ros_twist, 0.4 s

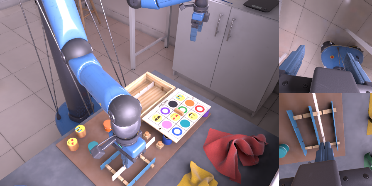R 506 -489 845, 0 0 -100, 96 -28 0, 1. L 481 300 855, 0 0 -100, 0 -100 0, 94. Base. Camera 702 -820 1490, -31 65 -69, 90 43 0

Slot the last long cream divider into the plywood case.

right_twist: {linear: {x: -0.076, y: 0.288, z: 0.018}, angular: {x: 0.00, y: 0.01, z: 0.20}}
right_gripper: {position: 0.000}
left_twist: {linear: {x: 0.000, y: 0.000, z: 0.000}, angular: {x: 0.00, y: 0.00, z: 0.00}}
left_gripper: {position: 0.094}
cmd_vel: {linear: {x: 0.000, y: 0.000}, angular: {z: 0.000}}
